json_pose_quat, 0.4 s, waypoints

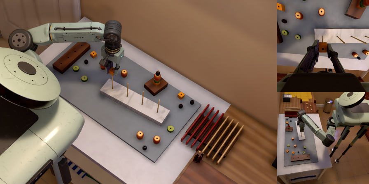R 598 16 184, 0 -1 -100, 10 -99 1, 23. Base. Camera -278 -679 1649, 48 30 -82, 60 -80 6
{"arm": {"position": [0.598, 0.016, 0.184], "rotation": [0.003, 0.999, 0.052, 0.001], "gripper": 0.023}, "base": [0.000, 0.000, 0.000]}

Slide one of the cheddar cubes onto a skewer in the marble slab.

{"arm": {"position": [0.596, 0.015, 0.120], "gripper": 0.020}}
